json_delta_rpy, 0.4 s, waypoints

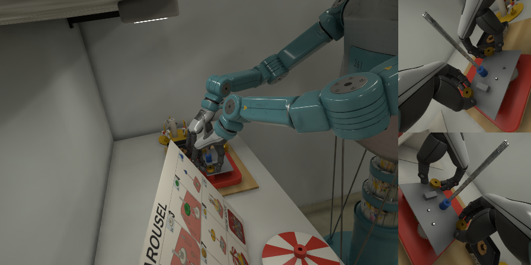R 597 -137 879, -1 -1 -100, 90 45 -1, 28, tips 15 25 124, 24 68 125, 6 68 125. L 584 -14 880, 0 0 -100, -93 37 0, 29, tips 16 -24 125, 25 -69 126, 6 -69 125. Base. Camera 624 678 1338, -3 -90 -44, -99 9 -13

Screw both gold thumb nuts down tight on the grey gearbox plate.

{"right": {"rotation": {"roll": 0.5, "pitch": 0.4, "yaw": 41.6}, "grip": 0.31, "thumb": {"thumb_x": 0.3, "thumb_y": -1.2, "thumb_z": 0.0}, "index": {"index_x": 0.0, "index_y": 0.7, "index_z": 0.0}, "middle": {"middle_x": 0.0, "middle_y": 1.4, "middle_z": 0.0}}, "left": {"position": {"x": 0.2, "y": 0.1, "z": -0.1}, "rotation": {"roll": 0.2, "pitch": 0.1, "yaw": 41.5}, "grip": 0.33, "thumb": {"thumb_x": -1.0, "thumb_y": 0.9, "thumb_z": -1.0}, "index": {"index_x": 0.0, "index_y": -0.9, "index_z": 0.0}, "middle": {"middle_x": 0.0, "middle_y": -1.7, "middle_z": 0.0}}, "base": {"forward": 0.0, "left": 0.1, "turn_left": 0.0}}
